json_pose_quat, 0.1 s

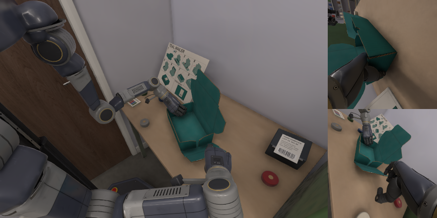R 490 -131 128, 16 21 -96, 39 88 26, 28, tips 17 17 107, 16 77 108, 6 44 74, -10 40 66, -21 39 60. L 506 284 23, 66 18 -73, -6 98 19, 4, tips 14 -47 124, 20 -67 124, 4 -66 124, -12 -64 121, -27 -68 109. Base. Camera 330 -366 649, 9 74 -66, 97 -22 -12
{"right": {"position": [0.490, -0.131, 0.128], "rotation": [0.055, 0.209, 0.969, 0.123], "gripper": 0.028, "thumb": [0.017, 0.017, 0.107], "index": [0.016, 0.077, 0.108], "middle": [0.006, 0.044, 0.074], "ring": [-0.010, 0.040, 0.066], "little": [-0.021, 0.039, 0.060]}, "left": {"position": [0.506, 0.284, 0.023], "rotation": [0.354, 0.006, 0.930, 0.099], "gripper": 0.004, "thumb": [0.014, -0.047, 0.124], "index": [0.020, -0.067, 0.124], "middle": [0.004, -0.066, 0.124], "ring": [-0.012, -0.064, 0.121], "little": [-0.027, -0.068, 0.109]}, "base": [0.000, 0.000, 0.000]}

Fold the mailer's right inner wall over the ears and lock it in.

{"right": {"position": [0.491, -0.131, 0.128], "gripper": 0.034, "thumb": [0.018, 0.012, 0.116], "index": [0.016, 0.084, 0.118], "middle": [0.006, 0.045, 0.086], "ring": [-0.010, 0.040, 0.069], "little": [-0.021, 0.038, 0.061]}, "left": {"position": [0.506, 0.281, 0.014], "rotation": [0.351, 0.010, 0.931, 0.098], "gripper": 0.000, "thumb": [0.019, -0.074, 0.110], "index": [0.021, -0.058, 0.122], "middle": [0.005, -0.061, 0.123], "ring": [-0.012, -0.063, 0.120], "little": [-0.027, -0.067, 0.109]}}
